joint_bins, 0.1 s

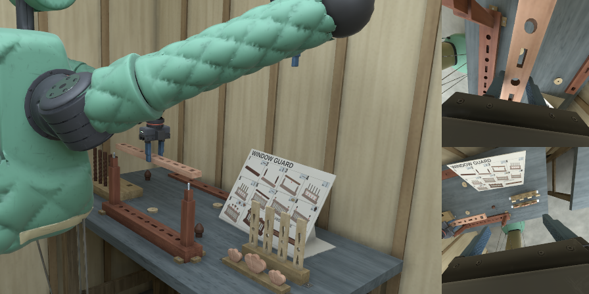R joints 126 47 -102 104 -63 98 -123, 707 -216 623, 0 0 -100, 0 -100 0, 110. L joints 102 62 -114 125 86 -76 -27, 619 291 230, 0 1 -100, 100 1 0, 43. Torso joints 769. Base. Camera -320 -1099 666, 66 72 -22, 74 -67 5

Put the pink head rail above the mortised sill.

128 128 128 128 128 128 128 255 129 125 131 135 130 125 137 78 128 128 128 128
